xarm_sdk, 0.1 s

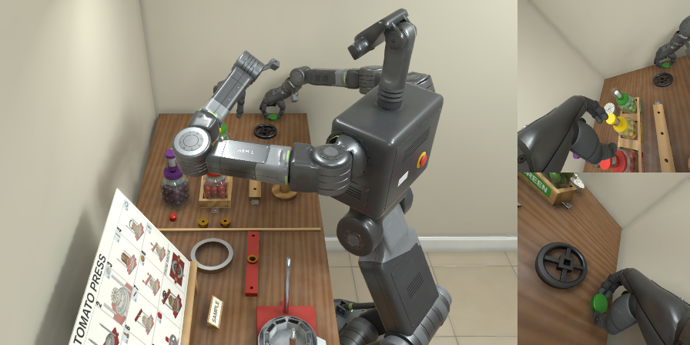R 635 -366 16, 9 -13 -99, 84 54 0, 30, tips 15 24 124, 24 70 125, 6 69 125, -10 40 64, -21 39 58. L 469 50 313, 2 1 -100, -96 28 -1, 45, tips 16 -17 125, 23 -76 125, 6 -76 125, -10 -40 66, -21 -39 59. Base. Camera -475 1073 1191, 49 -60 -63, -77 -64 0
right.set_servo_cartesian([634.6, -366.2, 16.3, 179.9, 8.9, 122.7])
right.set_gripper_position(268)
right.move_thumb(15.2, 24.3, 123.9)
right.move_index(23.6, 69.7, 125.4)
right.move_middle(6.2, 69.5, 124.8)
right.move_ring(-9.5, 40.2, 64.2)
right.move_little(-21.4, 38.9, 58.4)
left.set_servo_cartesian([468.8, 50.5, 313.4, -179.2, 0.7, -106.4])
left.set_gripper_position(395)
left.move_thumb(15.7, -16.7, 124.7)
left.move_index(23.2, -76.0, 125.5)
left.move_middle(6.4, -76.4, 125.0)
left.move_ring(-9.6, -40.2, 65.9)
left.move_little(-20.9, -39.2, 59.4)
base.move(0.0, 0.0, 0.0)

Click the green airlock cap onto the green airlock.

right.set_servo_cartesian([634.0, -363.8, 36.3, 180.0, 8.9, 123.8])
right.set_gripper_position(128)
right.move_thumb(17.0, 45.8, 117.6)
right.move_index(22.5, 59.0, 122.5)
right.move_middle(6.2, 59.5, 121.8)
right.move_ring(-9.5, 40.0, 61.5)
right.move_little(-20.3, 39.4, 55.6)
left.set_servo_cartesian([468.8, 50.3, 313.4, -179.2, 0.7, -106.3])
left.set_gripper_position(396)
left.move_thumb(15.9, -16.8, 124.7)
left.move_index(23.2, -75.7, 125.5)
left.move_middle(6.4, -76.3, 125.0)
left.move_ring(-9.6, -40.2, 65.7)
left.move_little(-21.5, -39.2, 58.9)
